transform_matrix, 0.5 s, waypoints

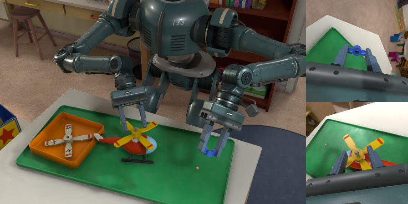R 521 80 128, 59 52 -63, 66 -75 -1, 50. L 577 339 191, 70 -8 -71, 46 -70 54, 42. Base. Camera 1170 477 848, -69 -35 -64, -43 90 -3
right matrix: 0.474 0.658 0.585 0.521 0.409 -0.753 0.516 0.080 0.780 -0.005 -0.626 0.128; gripper: 0.050
left matrix: 0.540 0.464 0.702 0.577 0.708 -0.702 -0.081 0.339 0.456 0.541 -0.707 0.191; gripper: 0.042
base: 0.000 0.000 0.000

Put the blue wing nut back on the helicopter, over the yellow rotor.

right matrix: 0.245 0.789 0.563 0.518 0.600 -0.580 0.551 0.040 0.761 0.203 -0.616 0.145
left matrix: 0.545 0.469 0.694 0.577 0.706 -0.704 -0.078 0.335 0.452 0.532 -0.715 0.191; gripper: 0.039
